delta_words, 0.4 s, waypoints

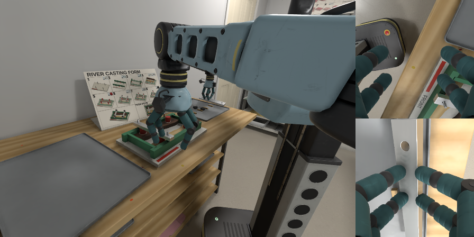R 243 321 1187, 0 100 0, 68 0 73, 9, tips 18 -17 130, 19 8 125, -19 9 126, -19 -16 131. L -7 204 354, 0 100 0, -95 0 32, 56, tips 19 36 131, 19 -36 131, -19 -36 131, -19 36 131. Base. Camera 376, 1 39 92, 100 -4 0

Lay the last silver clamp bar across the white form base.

R up 16 tipaway 0 close 9t501529483i500468478m500468476r500542467 L near 1 tipaway 0 open 1i500500500m500500500r500500500 B500500500
